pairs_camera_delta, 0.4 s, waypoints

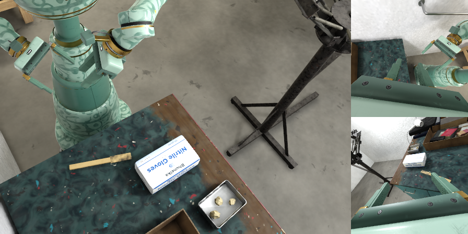R -367 -133 954, 77 56 31, -48 83 -29, 110. L -237 -109 788, -71 48 51, -25 -85 46, 42. Camera 1871, 12 -50 -86

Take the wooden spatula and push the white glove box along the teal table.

R: position x=-11 y=+51 z=+86 | L: position x=-13 y=+49 z=+87 rotation rx=-0.1 ry=+0.0 rz=+0.0
